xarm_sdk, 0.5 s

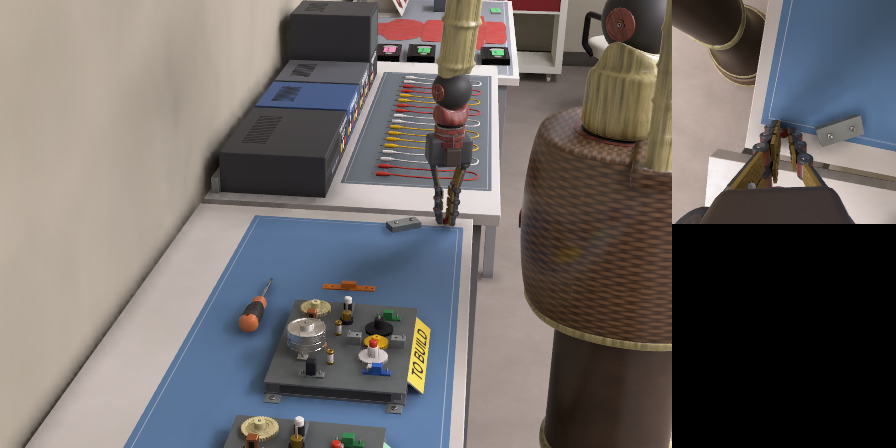R 396 -210 27, 0 0 -100, 90 44 1, 11. Base. Camera -22 1661 847, 31 -86 -41, -94 -34 0
arm.set_servo_cartesian([395.6, -209.7, 26.6, 179.7, -0.2, 116.1])
arm.set_gripper_position(71)
base.move(0.0, 0.0, 0.0)

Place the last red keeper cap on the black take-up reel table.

arm.set_servo_cartesian([393.3, -129.5, 99.1, 179.6, -0.2, 126.5])
arm.set_gripper_position(45)
base.move(0.2, 0.2, 0.0)
